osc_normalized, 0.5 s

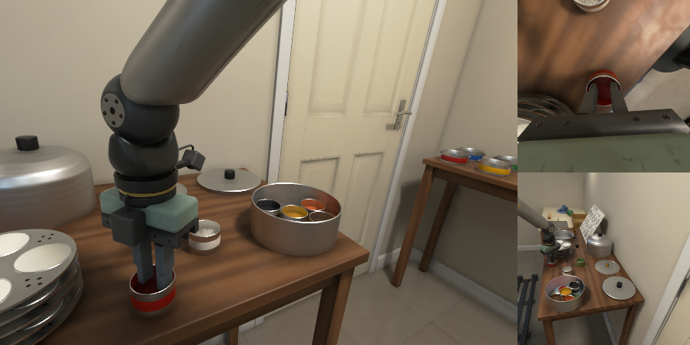R 410 313 45, 0 0 -100, -77 -64 0, 21. Camera 96 353 306, 80 -50 -33, -50 -86 7

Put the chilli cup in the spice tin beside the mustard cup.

[-0.004, 0.000, -0.007, 0.002, 0.000, -0.003, 0.42]
